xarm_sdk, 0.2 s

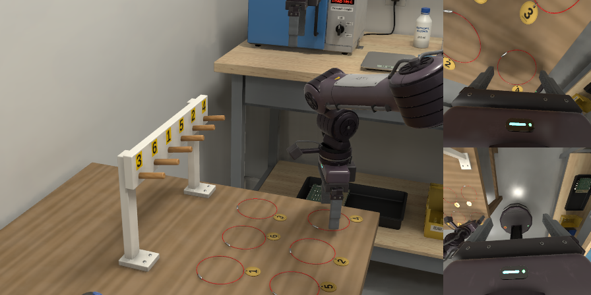R 509 -59 336, 0 0 -100, 0 -100 0, 110. L 375 232 25, 0 0 -100, 26 -97 0, 100. Camera 307 1376 667, 24 -88 -40, -96 -27 0
right.set_servo_cartesian([508.8, -59.4, 335.8, 179.9, 0.1, 0.0])
right.set_gripper_position(850)
left.set_servo_cartesian([374.7, 232.4, 25.2, -179.9, 0.0, 15.1])
left.set_gripper_position(773)

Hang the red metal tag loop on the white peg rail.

right.set_servo_cartesian([508.5, -59.5, 336.0, 180.0, 0.0, 0.0])
left.set_servo_cartesian([374.9, 232.4, 15.4, -180.1, 0.0, 15.1])
